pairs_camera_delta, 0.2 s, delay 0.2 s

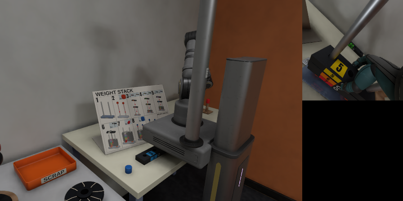R 238 42 1303, -9 96 27, -70 -26 67, 50, tips 14 7 104, 18 68 106, 4 71 106. Base. Camera 515, 5 -95 -30

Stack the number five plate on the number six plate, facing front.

position x=+0 y=-3 z=-2 rotation rx=-0.3 ry=+0.0 rz=-0.1 grip=+9 thumb thumb_x=+0 thumb_y=-7 thumb_z=-1 index index_x=+0 index_y=+7 index_z=+0 middle middle_x=+0 middle_y=+7 middle_z=+0 | base forward=+0 left=+0 turn_left=+0.0
